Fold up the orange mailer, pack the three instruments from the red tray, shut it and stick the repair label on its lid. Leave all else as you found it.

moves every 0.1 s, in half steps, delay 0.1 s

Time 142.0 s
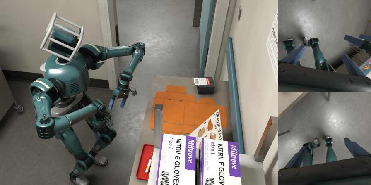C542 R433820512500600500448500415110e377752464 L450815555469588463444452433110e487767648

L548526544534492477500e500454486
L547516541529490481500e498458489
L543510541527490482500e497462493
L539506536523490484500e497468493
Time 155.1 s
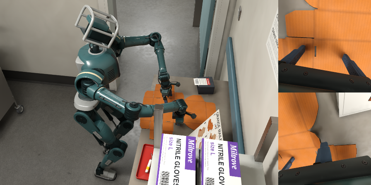C542 R548842546503597522488522403000e478772508 L538855611519598495469501405110e516767679

R510502560528500497500e504514505 L492534502
R509512562
R511504555
R509512554
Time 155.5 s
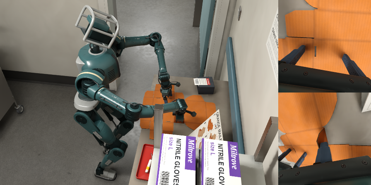C542 R550841557505593536489537408000e479775509 L538855611519598495469501405110e516767679

R508524549
R508534542
R507538533
R505536525
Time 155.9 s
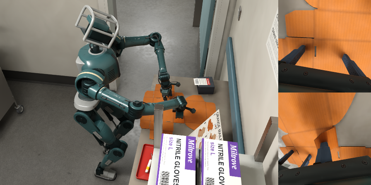C542 R551846567505593537488537408000e482777515 L538855611519598495469501405110e516767679

R505532518
R505526511
R504520505
R503512502
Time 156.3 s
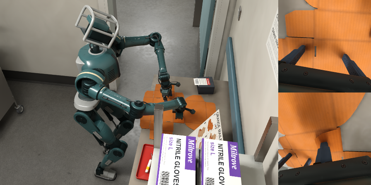C542 R551851571505593537488537408000e483780518 L538855611519598495469501405110e516767679

hold
hold
hold
hold
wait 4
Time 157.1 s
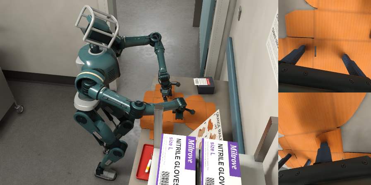C542 R551852571505593537488537408000e484781519 L538855611519598495469501405110e516767679

hold
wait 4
R502494497
R501484491
R501474484
